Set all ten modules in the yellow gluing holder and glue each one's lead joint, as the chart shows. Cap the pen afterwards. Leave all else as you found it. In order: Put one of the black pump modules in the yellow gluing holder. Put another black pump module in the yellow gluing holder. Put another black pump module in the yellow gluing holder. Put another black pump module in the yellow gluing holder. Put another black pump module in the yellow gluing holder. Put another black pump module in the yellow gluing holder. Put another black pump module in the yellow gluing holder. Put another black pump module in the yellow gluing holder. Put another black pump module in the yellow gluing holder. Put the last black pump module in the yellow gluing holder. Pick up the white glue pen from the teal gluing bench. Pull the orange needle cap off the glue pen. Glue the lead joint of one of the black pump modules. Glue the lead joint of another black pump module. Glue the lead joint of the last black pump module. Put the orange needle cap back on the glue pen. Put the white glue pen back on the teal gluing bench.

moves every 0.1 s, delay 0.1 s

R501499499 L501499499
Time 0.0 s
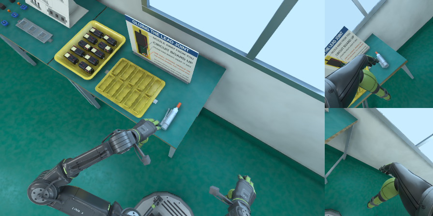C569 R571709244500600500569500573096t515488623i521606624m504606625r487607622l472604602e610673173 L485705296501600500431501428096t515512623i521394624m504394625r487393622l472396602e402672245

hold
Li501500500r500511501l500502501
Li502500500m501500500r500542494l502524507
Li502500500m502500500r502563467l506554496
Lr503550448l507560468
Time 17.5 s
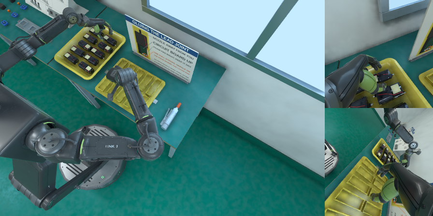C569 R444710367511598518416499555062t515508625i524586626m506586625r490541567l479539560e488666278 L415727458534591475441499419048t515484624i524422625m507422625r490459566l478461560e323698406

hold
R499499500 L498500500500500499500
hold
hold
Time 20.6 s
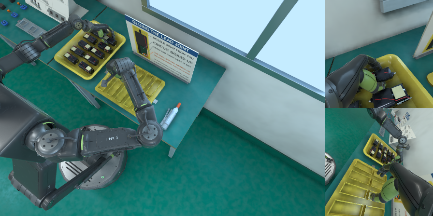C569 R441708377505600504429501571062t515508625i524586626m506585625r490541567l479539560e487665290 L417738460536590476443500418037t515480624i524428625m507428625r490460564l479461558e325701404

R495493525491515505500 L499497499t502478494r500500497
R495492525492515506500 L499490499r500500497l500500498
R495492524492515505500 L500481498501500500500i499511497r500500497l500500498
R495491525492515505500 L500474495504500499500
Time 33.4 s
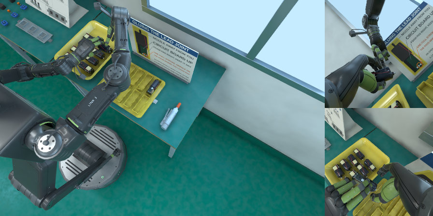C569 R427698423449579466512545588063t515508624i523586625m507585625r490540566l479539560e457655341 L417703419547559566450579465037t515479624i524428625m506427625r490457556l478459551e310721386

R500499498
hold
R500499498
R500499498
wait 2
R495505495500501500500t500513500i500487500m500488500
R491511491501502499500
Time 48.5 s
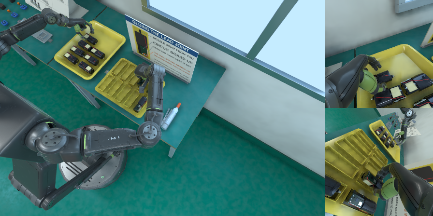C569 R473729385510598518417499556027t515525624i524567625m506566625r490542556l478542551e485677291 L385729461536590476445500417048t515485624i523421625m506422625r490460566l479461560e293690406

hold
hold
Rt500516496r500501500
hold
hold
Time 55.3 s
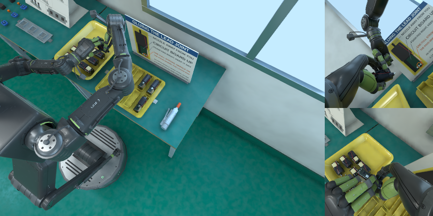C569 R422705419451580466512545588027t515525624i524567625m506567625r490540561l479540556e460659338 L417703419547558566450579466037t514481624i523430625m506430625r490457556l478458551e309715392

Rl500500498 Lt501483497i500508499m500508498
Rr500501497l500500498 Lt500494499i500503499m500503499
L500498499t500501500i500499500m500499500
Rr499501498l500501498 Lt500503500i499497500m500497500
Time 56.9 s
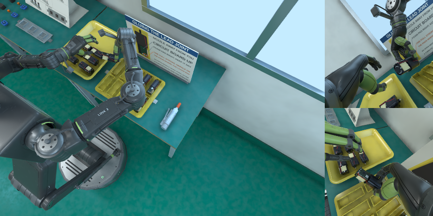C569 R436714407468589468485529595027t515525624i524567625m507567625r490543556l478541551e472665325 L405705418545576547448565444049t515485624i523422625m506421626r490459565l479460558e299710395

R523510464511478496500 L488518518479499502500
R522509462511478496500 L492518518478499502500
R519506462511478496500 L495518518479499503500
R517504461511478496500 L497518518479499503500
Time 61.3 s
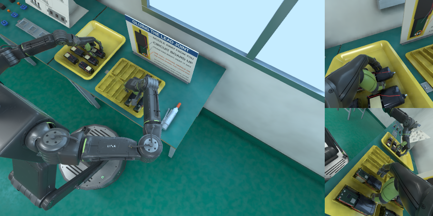C569 R459733365498600504415496553062t515508624i524585625m506584625r490541560l479540555e487677278 L401738436537590478448500414037t515479624i523427625m506427625r490460564l479460558e298704399

R494474513494511502500r500500502l500500502 L500484499m500511497r500500497l500500498
R490474522491516503500e501487523 L500478498502500499500r500500497l500500498
R487474529489519504500 L501476497506501499500r500500497l500500498
R484475535488521504500r500499502l500500501 L502476496511501499500
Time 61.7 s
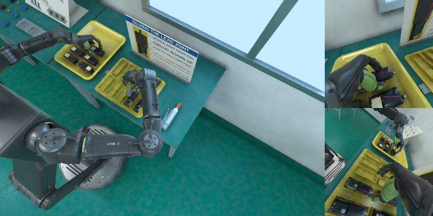C569 R456723370495600496424498565063t515508624i524586625m506585625r490541564l478539558e487673284 L401732435537590479448501414037t515478624i523427625m506427625r490460560l479460555e298703400

R483478537488522504500 L503477493516501499500r500499498l500499498
R483480537488522504500 L505477490519501498500
R482481537488522505500 L508477487521501497500
R483482538488522505500 L511479485522502498500r499499499l500499499
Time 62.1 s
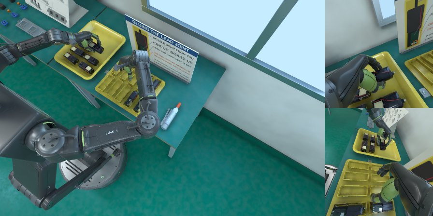C569 R449713385485597481447508585063t515508624i524586625m506585625r490540566l478539559e485668301 L402723434539592499448521417037t515478624i523427625m506427625r490459558l479459552e297702400

R483482537488521504500 L513481483522502498500
R483482537488521504500e479482541 L514482483522501497500
R483482537488522504500 L514484482522501497500r500499499
R482482537488522504500 L514483482522501498500e513512493
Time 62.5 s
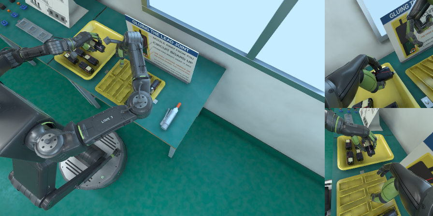C569 R441705401470591470475523594063t515508624i524586625m506585625r490540566l478539559e477662318 L408715428542587527447548430037t515478624i523427625m506427625r490458557l478458551e300707397

R482483536489521504500 L513484482522501498500e513511493
R482485533490520504500 L513485483522501498500e513511492
R482490527491517503500 L513486484521501498500e513511492
R484496518494511502500 L512487486518501498500
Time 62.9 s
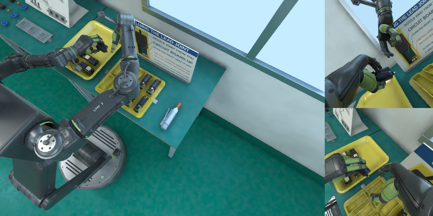C569 R433698417454582466502539592063t515508624i524586625m506585625r490540566l478539559e464656335 L413708422545572553448569449037t515478624i523427625m506427625r490458556l478458551e306713394

R487502509497506501500 L509490489514501498500
R493503503 L506494493508501499500
hold
hold
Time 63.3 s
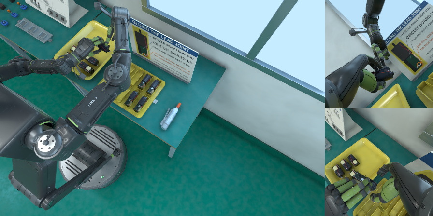C569 R427698423448579466512545588063t515508624i524586625m506585625r490540566l478539559e457655341 L417703419547559566450579465037t515478624i523427625m506427625r490458556l478458551e309716391

R499499498
hold
hold
hold
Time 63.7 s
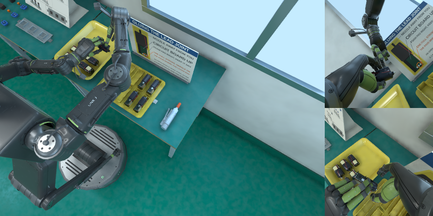C569 R427698423449579467512545589063t515508624i524586625m506585625r490540566l478539559e457655341 L418703419547559566450579465037t515478624i523427625m506427625r490458556l478458551e309716391

hold
R501499498
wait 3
R495504495499500499500t500512500i500487500m500488500
R491510492499500498500
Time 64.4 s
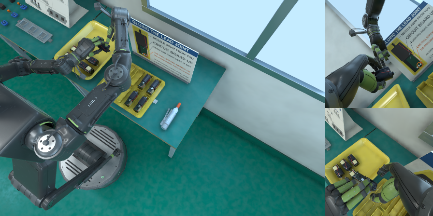C569 R427698423449579467512545589063t515508624i524586625m506585625r490540566l478539559e457655340 L418703419547559566450579465037t515478624i523427625m506427625r490458556l478458551e309716392

R490513491499501498500t500512500i500488500m500488500
R491513492t500510500i500489500m500489500
R494508494500500499500t500509500i500496500m500496500
R497503497t500503500i500495500m500496500
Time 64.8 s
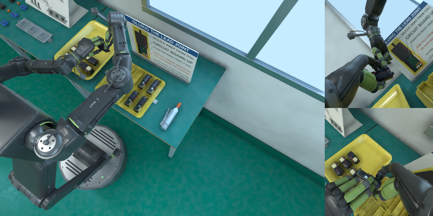C569 R424704420450580466513546588033t515522624i524570625m506570625r490540566l478539559e459657339 L418703419547559566450579465037t515478624i523427625m506427625r490458556l478458551e309716392

Ri500498500m500499500
Rt501507498i499494499m500495499r500500498l501500499
R499500498t502515496i499492498m500493498r500500497l501500497
Rt502516495i499491497m500492497
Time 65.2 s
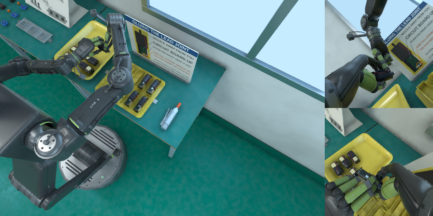C569 R423705420451580466514546588028t515525624i524568626m506568625r490540565l479539559e460658339 L417703419547559566449579465037t515479624i523427625m506427625r490458556l478458551e309716392

Rt502517495i499490497m499491497r500500497l501500497
Rt501516496r500500497 L500498499
Ri499490498r500500497l500500498
Rr500500497l500500498
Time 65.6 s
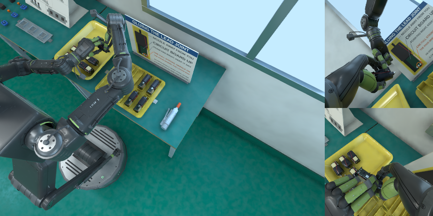C569 R423705419451580466513546588027t515525624i524567625m506567625r491540561l479539555e460658339 L417703419547559566449579465037t515479624i523427625m506427625r490458556l478458551e309716392

Lt501483496i499508498m500507498
Rr500501497l500501498 Lt500494499i500503499m500503499
L500498499t500501500i500499500m500499500
Lt500503500i500496500m500497500
Rr499501499l500501499 L499498498t500504500i500494500m500495500
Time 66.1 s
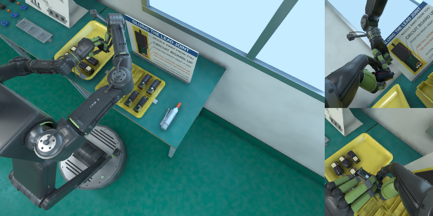C569 R423705419451580466513546588027t515525624i524567625m506567625r491541557l479540552e460658339 L417703419547559566449579465039t515481625i524427625m507427625r490458556l478458551e309716392

R500500499 L499498497t500504500m500495500r500500503l501502502
R501500500 L498497496t500503500r500501504l500501503
R503502502t502517496r500502499l500501499 L495493492t500501500r500500505l500502505
R505504503501499500500 L491490489r500500504l500501503
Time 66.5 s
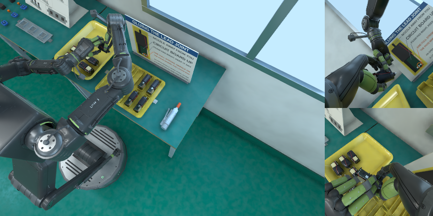C569 R423705420451580466513546588027t515525624i524567625m506567625r490541557l478541552e459658339 L417702418547559566450579465049t515486625i524421625m507422625r490458559l478459553e309716391

R508505499503494499500 L489492493497500500500t500499500r500500503
R512506493506488498500 L486497501493499501500r500500502l500500502
R518507487509483497500 L481505512488499503500r500500502
R522509484511480497500 L476511523484499504500e473480512
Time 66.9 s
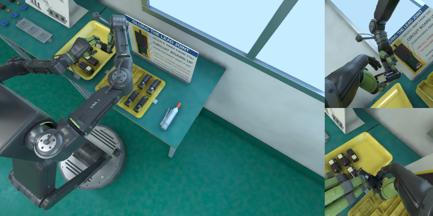C569 R427708420455582465506542591027t515525624i524567625m506567625r490543556l478542551e460660338 L412700416547562563449577461049t515485625i524421625m507421625r490458563l478460557e306715392

R522510484512479497500 L474514530481499504500l501500502
R522510484512478496500e516508483 L473516533479499504500r500501501
R522509484512478496500 L472517532479500504500
R523508483511478496500 L471516531479499504500r500501501
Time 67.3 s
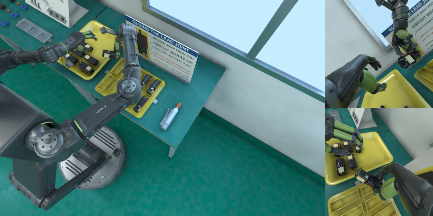C569 R437713413471590468479526594027t515525624i524567625m506567625r490543556l478542551e468664330 L401707427542579544446561442049t515485625i524421625m507421625r490459565l479461559e294705397

R523508483511478497500 L471516530479499504500r500501501
R524507483512478497500 L470516529479499505500
R524507483512478496500 L469516528479499505500
R524506483512478496500 L469516526479499504500
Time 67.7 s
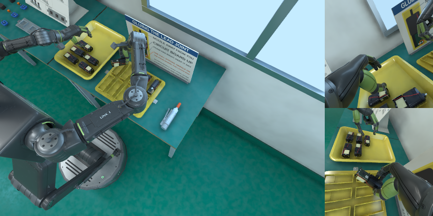C569 R447717407485596478450512586027t515525624i524567625m506567625r490543556l478542551e474669323 L389715440536592518443536426049t515485625i524421625m507421625r490460566l479460559e283694399

R524507484511478496500 L470517524480499504500
R523510484511479497500 L474518521481499504500
R520512487510480497500 L482518515485499503500
R516514489509483497500e502507494 L488516509489500502500
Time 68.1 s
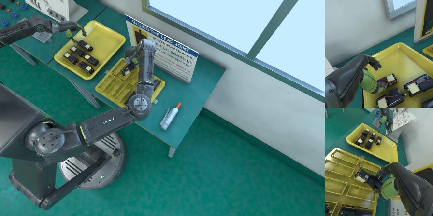C569 R458721402495600492426502567027t515525624i524567625m506567625r490543556l478542551e477673316 L376723450530595490443510419049t515485625i524421625m507421625r490460566l479460559e279687400

R509515493506488498500 L494512503494500501500
R505515494503494499500 L497508500
R502509497 L499504499
hold
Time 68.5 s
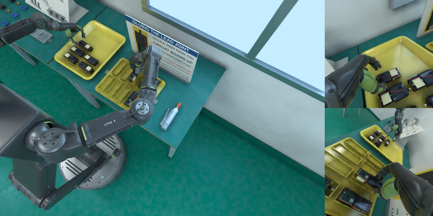C569 R463728399499600501415499552027t515525624i524567625m506567625r490543556l478542551e477677314 L373729452529594480443500418049t515485625i524421625m507421625r490460566l479460559e280688400

hold
hold
R499500500500500501500 L501505500
R499502501501501503500 L502511501501501500500
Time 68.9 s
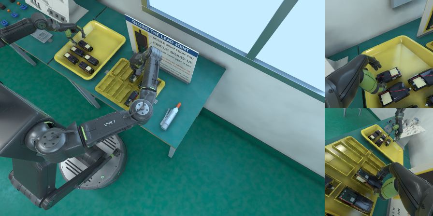C569 R463729399499600501415499552027t515525624i524567625m506567625r490543556l478542551e477677314 L373729452529594480443500418049t515485625i524421625m507421625r490460566l479460559e280688400

R500507500 L502513501
R500510499 L501510500
R499510499 L501509500
R499508499 L501508500
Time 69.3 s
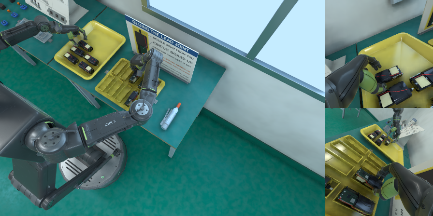C569 R463732400496600502415496553027t515525624i524567625m506567625r490543556l478542551e477679314 L373735453529594480442501418049t515485625i524421625m507421625r490460566l479460559e281690400

R500505499 L500506500
R500503498 L500504500
R500501498
hold
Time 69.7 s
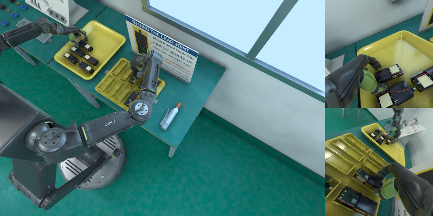C569 R463735400497600502415496553027t515525624i524567625m506567625r490543556l478542551e476681315 L374738454529594480442501418049t515485625i524421625m507421625r490460566l479460559e282691400

hold
hold
R500498499t500509498i499495499m500496499 Lt500490500i500511500m500510500
Rt501500500i500499500m500499500 Lt500494499i500502500m500503499r500500499
Rt500498500i500502500m500502500 Lt500496500i500503500m500504500r500499500
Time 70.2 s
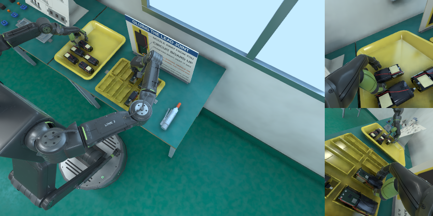C569 R463735399497600502415496553027t515525624i524567625m506567625r490543556l478542551e476681314 L374738454529594480442501418045t515483625i524424625m507423625r490460566l479460559e282691400

R500498499t500496500i500504500m500504500 Lt500496499i500502499m500503499
Rt500491500i500512500m500511500r500499502l500499501 Lt501488498i499508499m499508498r500500498l500500498
R500497498t500485500i500517500m500517500r500497503l501497503 Lt501479495i499510498m499511497r500500497
R498488498t500488500r500499505l500499504 Lt502478495i499510498r500500497l501500497
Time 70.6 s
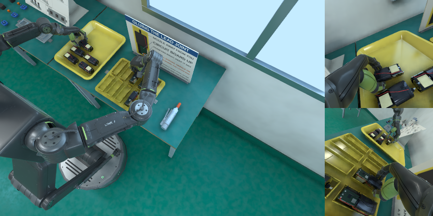C569 R463735400497600502415496553038t515519624i524572626m506572625r490543556l478542551e476681315 L374738454529594480442501418038t515480624i524427625m507427625r490459565l479460559e282691400

R495477498500499499500t500494500r500499503l500499503 L500498498i499510498m500511497r500500497
R488471497502496494500r500500502l501499505e507484496 L500493498r500500497l501499498
R479470495504492489500r500500502e508481494 L501486498500500501500t501479495r500500497l500500498
R468473494506488484500r500500502l501500504e507480494 L505475496500501502500r500500497l500500498
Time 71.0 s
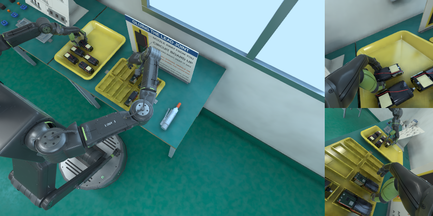C569 R460727399500600503414499551063t515508624i524586626m506586625r490541561l478539556e478677313 L374737454529594480442501418037t515479624i523428625m506427625r490460561l479460556e282691400

R458478493508485481500r500500502l500500502 L512468493499503504500
R454483493508485480500r500500502 L525466487498506508500r500499497l500499498e527490518
R454485495508485480500r500500502 L538467480497509513500e544489523
R457486496507485481500r500500502 L546475473496511516500e556489523
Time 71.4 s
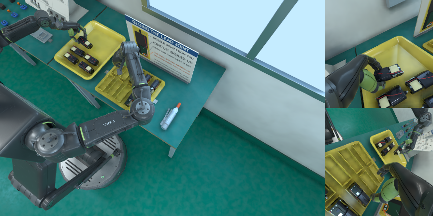C569 R445717397525595516408519534063t515508624i524586626m506586625r490541564l479539559e480669312 L379725450521595478439495421037t515479624i523428625m506427625r490459558l479460553e287688404

R459486496507485481500 L550482467496512517500r499499499l500499498
R462487497507485480500r500499501 L548484462496512518500
R462486498508484480500 L545483457496513518500
R463486499508484480500 L541483454496513518500r500499499
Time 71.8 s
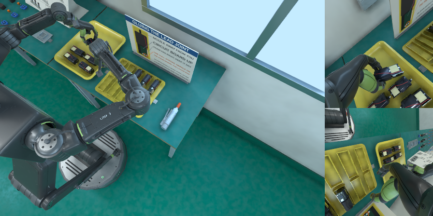C569 R428712396546582534411543517063t515508624i524586626m506586625r490541566l479539560e475661321 L398717437493595471430474434037t515479624i523428625m506427625r490458557l478458551e313683412

R466488499507485480500 L536483454496513518500
R469490500507486481500 L531484458496512517500
R473492501506488484500 L524487464497510515500
R481495504504492489500 L518490472498508511500e537480491
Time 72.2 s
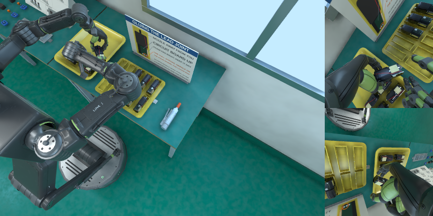C569 R414706397558561554426567505063t515508624i524586626m506586625r490540566l479539560e466654333 L412710418462587469429452449037t515479624i523428625m506427625r490457556l478458551e340676411

R489499506502496494500 L512492480498505508500e524482493
R495500504501498497500 L506495489499503504500e513489496
Le504495499
R500499499
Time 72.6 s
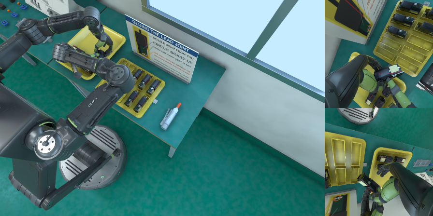C569 R408705400560552561434575502063t515508624i524586626m506586625r490540566l479539560e460652338 L417707409449581471432441457037t515479624i523428625m506427625r490457556l478458551e351669408

hold
R501500500t500506500i500495500m500494500
R505503503499502501500t500512500i500489500m500488500
R510507505499503502500t500511500i500489500m500488500
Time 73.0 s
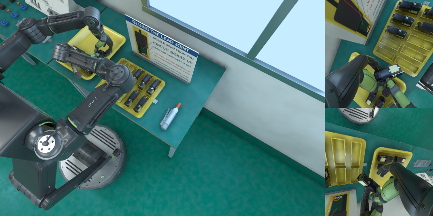C569 R409705400560552561434575502060t515509625i524585626m506584625r490540566l479539560e460652338 L417707409449581471431441457037t515479624i523428625m506427625r490457556l478458551e351668408

R512509506499503501500t500510500i500488500m500488500
R511509506t500510500i500488500m500490500
R508506504500501500500t500509500i500494500m500495500
R504503501t501500500i500496500
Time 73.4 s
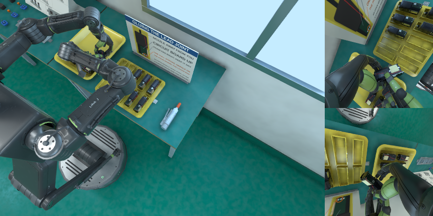C569 R413709403561553558433574503031t515523625i524569626m506569625r490540566l479539560e461655337 L418707409449581471431441457037t515479624i523428625m506427625r490457556l478458551e351669408

Rt501505498i499497499m500498499
R501500500t502512497i499493498m500494498r500500497l500500498
Rt502518495i499492497m500492497l501500497
Rr500500497
